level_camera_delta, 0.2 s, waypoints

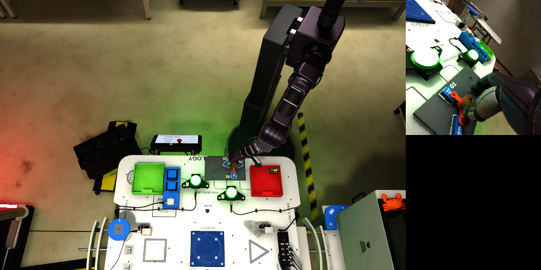R 160 1460 586, 0 100 0, -100 0 -6, 23, tips 12 20 105, 20 56 106, 6 55 106, -8 34 55, -18 33 50. Base. Camera 1523, 0 89 46, 100 0 0

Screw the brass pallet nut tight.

R499500499500541500483t502515496i499494498m499493497r500500498l500500498 B500500500
